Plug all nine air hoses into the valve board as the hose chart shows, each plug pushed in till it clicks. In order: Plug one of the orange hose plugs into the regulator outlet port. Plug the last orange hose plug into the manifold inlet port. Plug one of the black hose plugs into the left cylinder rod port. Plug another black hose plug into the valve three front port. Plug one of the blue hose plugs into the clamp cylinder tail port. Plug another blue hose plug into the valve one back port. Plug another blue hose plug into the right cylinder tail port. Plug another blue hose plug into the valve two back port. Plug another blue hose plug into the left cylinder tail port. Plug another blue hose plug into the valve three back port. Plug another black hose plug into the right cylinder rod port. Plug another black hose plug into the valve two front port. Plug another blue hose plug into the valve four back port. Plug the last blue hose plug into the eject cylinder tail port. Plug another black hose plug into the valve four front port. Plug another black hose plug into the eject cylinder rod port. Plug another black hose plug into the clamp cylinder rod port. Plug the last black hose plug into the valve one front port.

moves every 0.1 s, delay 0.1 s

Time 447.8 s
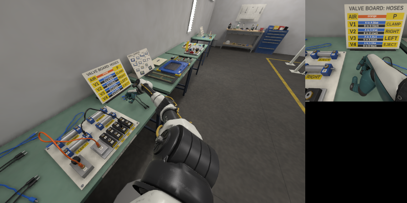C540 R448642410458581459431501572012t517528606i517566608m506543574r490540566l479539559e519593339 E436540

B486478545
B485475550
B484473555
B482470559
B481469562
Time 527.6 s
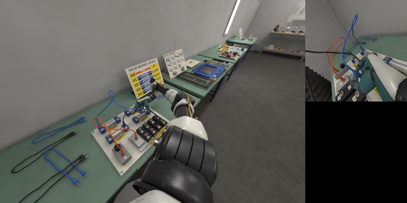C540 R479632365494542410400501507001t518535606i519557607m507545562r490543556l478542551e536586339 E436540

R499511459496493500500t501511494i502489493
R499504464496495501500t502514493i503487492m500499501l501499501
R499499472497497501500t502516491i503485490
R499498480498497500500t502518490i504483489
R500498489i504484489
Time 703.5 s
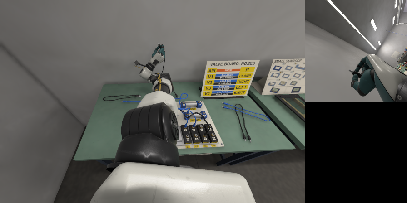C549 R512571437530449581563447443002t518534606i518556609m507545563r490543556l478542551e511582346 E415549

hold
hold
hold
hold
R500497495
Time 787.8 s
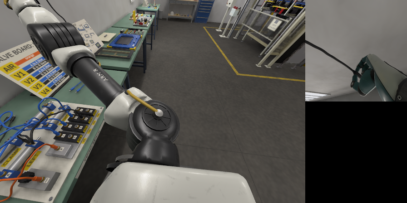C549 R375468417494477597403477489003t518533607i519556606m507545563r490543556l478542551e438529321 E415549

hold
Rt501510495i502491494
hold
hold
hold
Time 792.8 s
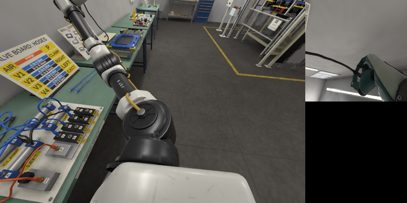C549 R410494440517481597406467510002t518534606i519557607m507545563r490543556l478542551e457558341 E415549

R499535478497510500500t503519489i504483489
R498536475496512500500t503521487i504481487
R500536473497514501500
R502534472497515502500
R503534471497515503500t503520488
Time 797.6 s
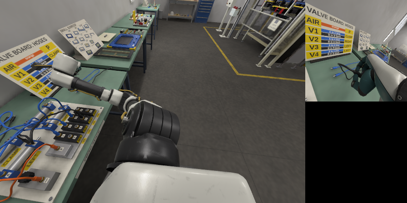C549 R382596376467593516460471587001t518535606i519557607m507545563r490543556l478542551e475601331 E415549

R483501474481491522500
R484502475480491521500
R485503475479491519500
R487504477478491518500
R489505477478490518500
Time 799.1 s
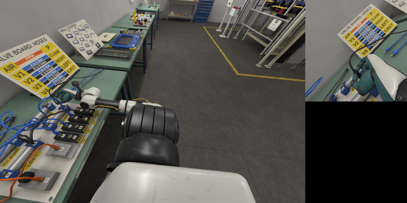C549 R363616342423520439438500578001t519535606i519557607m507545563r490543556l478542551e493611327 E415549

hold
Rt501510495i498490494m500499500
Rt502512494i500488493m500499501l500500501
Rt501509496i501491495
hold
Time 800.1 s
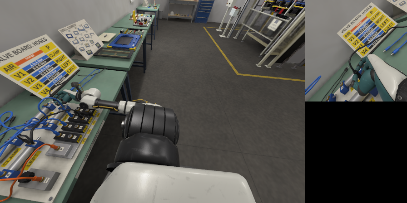C549 R363617341423521439438500578002t519534606i519557607m507545563r489543555l478542551e492611326 E415549

hold
R501503499
R502509499
R502509499
R502506498
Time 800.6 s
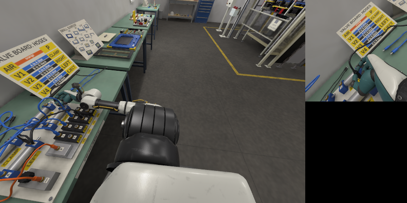C549 R363620342423521439438500578002t519534606i519557607m507545563r489543555l478542551e492612326 E415549

R502503498
R502502499
R503502500t500512494i502489494
R503502500t500514492i502487492
R504502499t500516491i502485490
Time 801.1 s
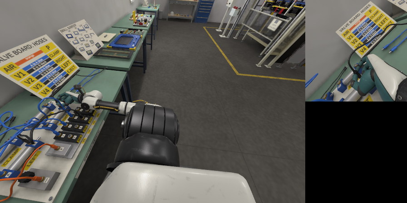C549 R363621342423521439438499578002t519534606i520557607m507545563r489543555l478542551e492612326 E415549

R504501500t501518490i502483489
R501501500t501520488i502482487
R498502500t501520488i503481486
R496503501
R496503501
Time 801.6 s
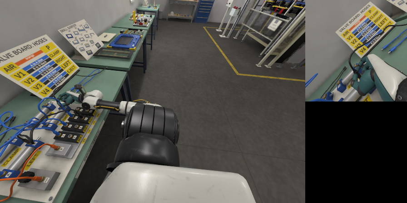C549 R364622343423521439438499578001t520535605i519557607m507545563r489543555l478542551e493612326 E415549

R499504499
R501504498
hold
R501504498
hold
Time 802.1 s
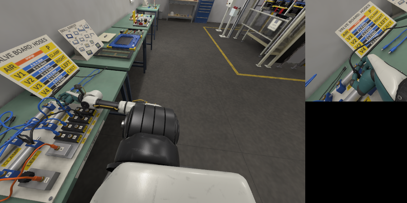C549 R363622343423521439438499578001t521535605i519557606m507545563r489543555l478542551e491612326 E415549

hold
R501499498
R501494499
R500492499
R500491498
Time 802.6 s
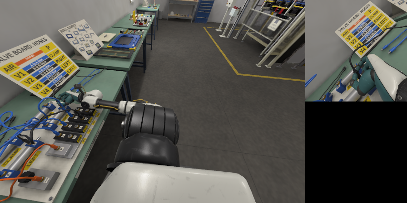C549 R363621343424521439438500578001t520535605i519557607m507545563r489543555l478542551e492611327 E415549

Rt499516492i503483490
Rt498511495i502487493m500501498r500501499l500500499
Rt499510496i502488493m500501499
Rt500507497i501490494l501500500
Rt501508496r500500501
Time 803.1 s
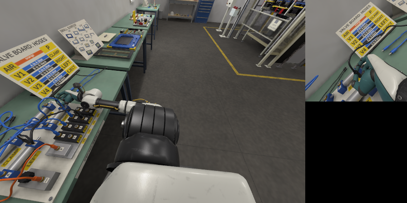C549 R363620343424521439438500578002t516535606i520557607m507546561r489544555l477542550e492611327 E415549

Rm500499501
hold
hold
hold
hold
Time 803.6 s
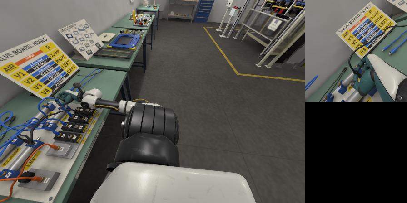C549 R363620343424521439438500578002t517534606i518557607m507545562r490544556l478542551e492611327 E415549

hold
hold
Rt501510495i502489493r500499500
Rt501509496i502490494
hold
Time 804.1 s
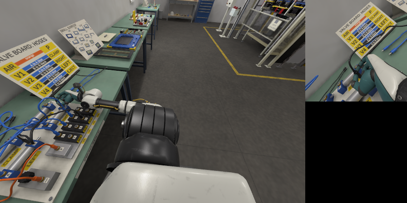C549 R363620343424521439438500578002t517534606i518557607m507545562r490544556l478542551e492611327 E415549

hold
R498498497
R496498495
R497500495
R500503497
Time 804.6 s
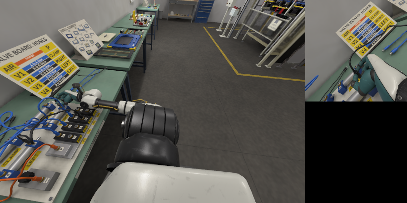C549 R362620342423521439438500578002t517534606i519557607m507545562r490543556l478542551e491612326 E415549

R501503499
R502501499
R503501499t500510495
R504500499t501513493i503487492
R505500499t501515492i503486490
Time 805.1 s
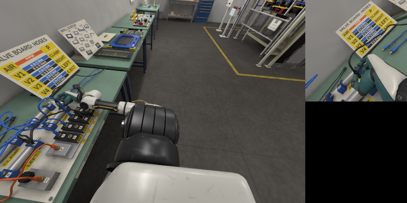C549 R362621342423521439438500578002t517534606i519557607m507545562r490543556l478542551e491612326 E415549

R505500499t502517491i504484489
R503501499t502518490i504482488
R500502499t502520488i504480486
R499504499
R500505499
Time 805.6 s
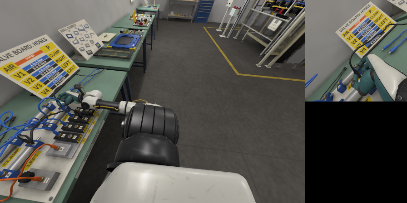C549 R363621342423521439438499578001t518535605i519557607m507545562r490543556l478542551e492612326 E415549

hold
hold
hold
hold
R500504497
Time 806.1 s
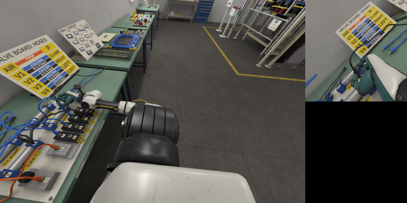C549 R363622343423521439438499578001t519535605i519557607m507545562r490543556l478542551e491612326 E415549

R499504496
R499504495
R499504496
R500505499
R501505501
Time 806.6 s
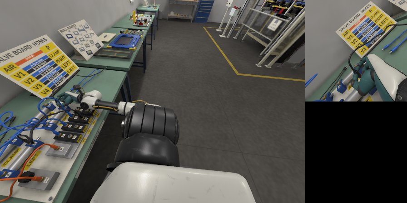C549 R362622342423521439438499578001t519535605i519557607m507545562r490543556l478542551e491612325 E415549

R503505501
R504505499
R503505496
R502506494t500519490i504480485
R500506495
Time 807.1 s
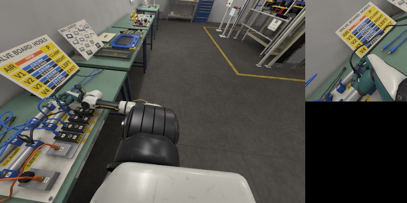C549 R363622343423521439438499578001t519535605i519557607m507545562r490543556l478542551e492612326 E415549

R499507498
R500507499
R502507499
hold
hold
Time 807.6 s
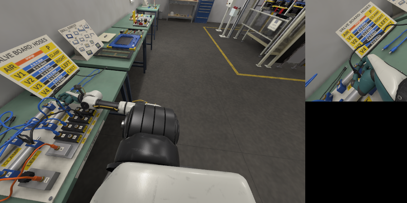C549 R363622343423520439438499578001t519535605i519557607m507545562r490543556l478542551e491612326 E415549

hold
R501499498
R501493499
R500491499
R500491498
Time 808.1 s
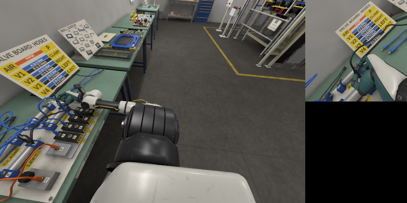C549 R363621343424521439438500578001t517535605i519557607m507545562r490543556l478542551e492611326 E415549

R501494497t502517492i504482486
Rt502515493i504483488
R501497498t501514494i503484489
Rt501512495i503486490
Rt500508497i502489493m500501499r500501499
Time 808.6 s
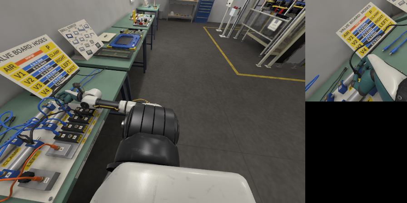C549 R363619342423521439438500578001t517534606i519557607m507545562r490543556l478542551e492611327 E415549

Ri502490493
Rt501508497
Rt501509496m500499501
Ri498491494
Rt502509496i497492495
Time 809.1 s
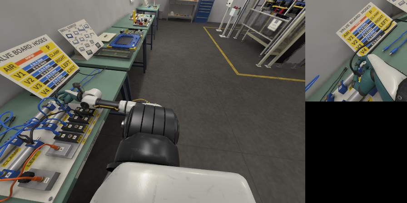C549 R363619342424521439438500578002t516534607i523556606m507545562r490544555l478542550e492611327 E415549

Rt503509496i499491495
Rr500500501
hold
hold
hold
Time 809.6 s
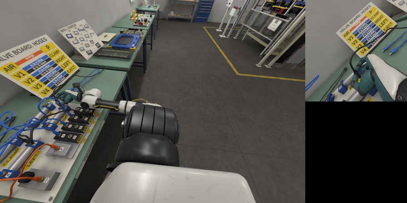C549 R363619342424521439438500578002t518533607i520557607m507545563r490544556l478542551e492611327 E415549

hold
hold
hold
hold
hold
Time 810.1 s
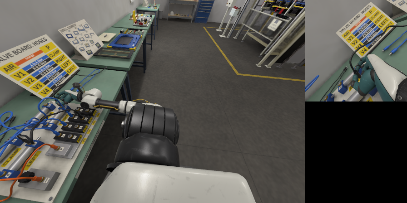C549 R363619342424521439438500578002t518533607i520557607m507545563r490544556l478542551e492611327 E415549

hold
hold
R501499500
R502500501
R502500501
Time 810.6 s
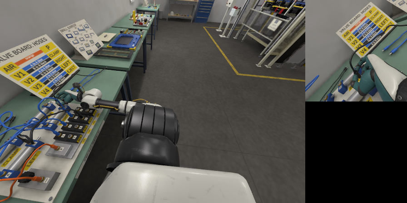C549 R363619343424521439438500578002t518533607i520557607m507545563r490544556l478542551e492611327 E415549

R501501500
hold
R501499498
hold
hold
R500498498
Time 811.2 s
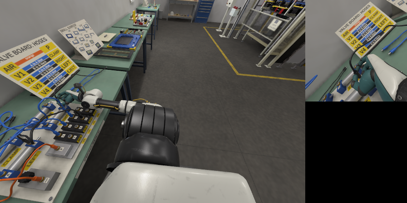C549 R364620343423521439438500578002t518533607i520557607m507545563r490544556l478542551e493611327 E415549

R500499498
R500501498
R501501498t502510495i501491496
R501501498
R501501498
R500501497
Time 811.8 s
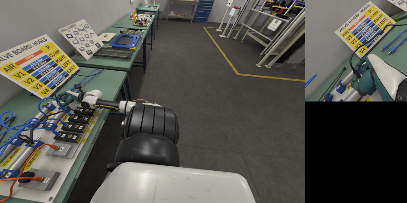C549 R363622343423521439438500578002t519533607i520557607m507545563r490544556l478542551e492611326 E415549

R500500497
R500500496t501511494i501490494
R500500496t501513493i501488493
R500500497t501516491i500486491
R500500499t502517490i501485490
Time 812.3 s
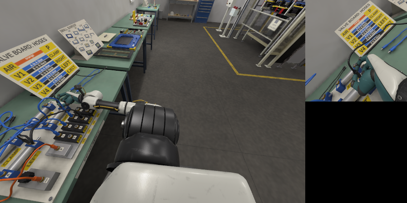C549 R363623342423521439438500578002t519534606i521556607m507545563r490544556l478542551e492612326 E415549

Rt503519489i503483489
Rt503521488i504481488
R501500498
hold
R501500498501500499500i504481487
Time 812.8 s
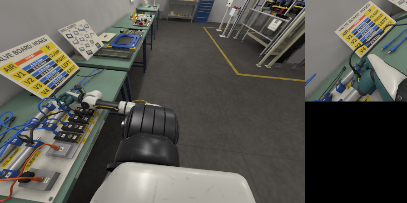C549 R363623343423521439438499578001t518535606i519557607m507545563r490544556l478542551e492612326 E415549

R501502496505500494500
R501505495508500489500
R501508497506500491500
R501510499
R501510499
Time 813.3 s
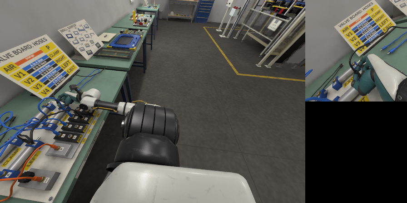C549 R363624342426533441437499578001t518535606i519557607m507545563r490544556l478542551e491613325 E415549

R502511499
R502511499
R503511499
R503511499
R503511500
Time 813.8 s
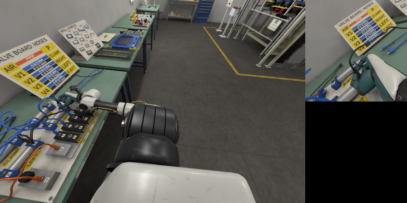C549 R363625342426533441437498578001t520535605i519557607m507545563r490544556l478542551e490613325 E415549

R503511501
R502512501
R501512501
R501510500
R501510499
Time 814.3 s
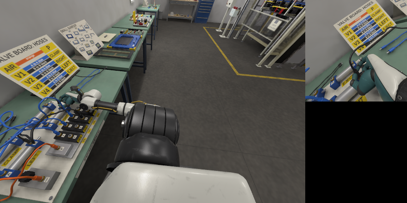C549 R363627343426534441437498578001t521535605i519557607m507545563r490544556l478542551e490613325 E415549

hold
R502511499
R503510500
R503507499
R502504499
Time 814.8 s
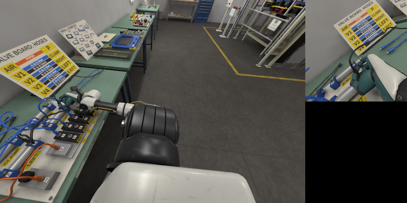C549 R362627343426534441437498578000t522535605i519557607m507545563r490544556l478542551e490613325 E415549

R502504499
hold
hold
R502501499t499510494i501489494
R501499499t501500500i500499500
R501499499t501498500i501502500
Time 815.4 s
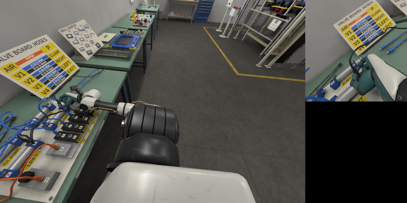C549 R363626343427534441437499578001t521535605i518557607m507545563r490544556l478542551e490613325 E415549

Rt501496501i501504500
R502498500t499493501i500507500m500499503r500499502l500499501
R503496501t496493502i498507500m500499507r500498506l501497503
R507493503t496498500i498504500m500498507r500499504l501498506
R511490506i499501500m500500506r500497504l501498505
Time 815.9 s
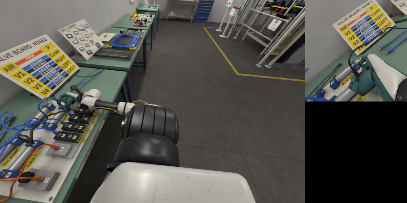C549 R364626343427534441437500578012t520527607i518565608m507544566r490542559l478541552e491612325 E415549

R517489511m500500505r500498503l500500502
R521489513r500498503l500500502
R521490512r500500502
R516491509r500500502
R509494505l500500502
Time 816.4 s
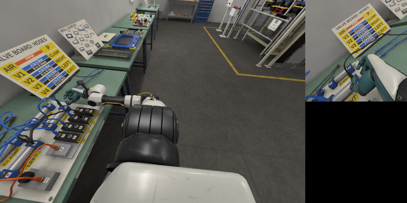C549 R372622349427534441438500578012t518528606i517566608m507543574r490540564l478539558e500604334 E415549

Rr500500501
hold
hold
R501498498l501500500
R502497499t500499500
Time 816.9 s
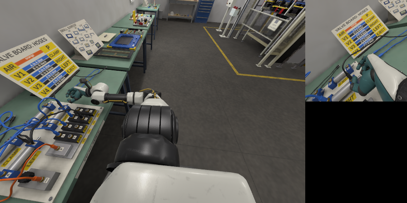C549 R374621351427534441437500578012t518528606i517566608m507543574r490540566l478539559e503601337 E415549

R504490502500501500500
R505482505
R504476505500500496500
R502475505501499490500
R501479503503499483500
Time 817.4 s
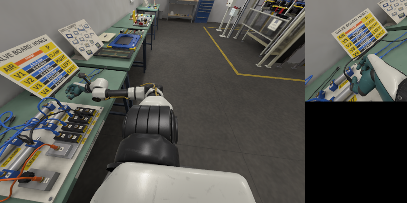C549 R375614353428537442438502578012t518527606i517566608m507543574r490540566l479539559e504594341 E415549

R502485501504498477500
R507486499503496473500
R513484499503494473500
R520481507505492473500
R527480520509489474500
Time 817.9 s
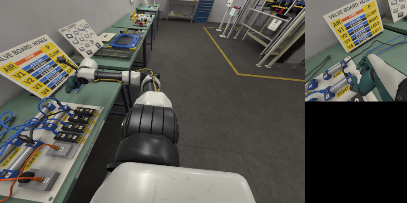C549 R380607355455567441439525575012t518527606i517566608m507543574r490540566l479539559e499579349 E415549

R529484534514487480500
R528492545518486486500
R526498551521486490500
R524501552522486492500
R522504552522487493500
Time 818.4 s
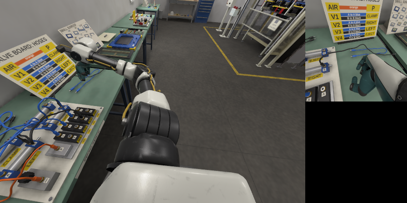C549 R396603377490591459430522568012t518527606i517566608m507543574r490540566l479539559e491575349 E415549

R521506552522487494500
R522508551522487494500
R522511549522488493500
R521519547521488493500
R520528543519489493500
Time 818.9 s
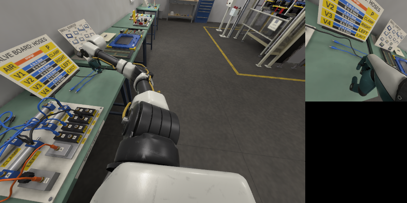C549 R408609407508600497417508555012t518527606i517566608m507543574r490540566l479539559e489576349 E415549

R518533538518490493500
R517535533517491493500
R515532526515492494500
R513528521513493496500
R510521515511495497500
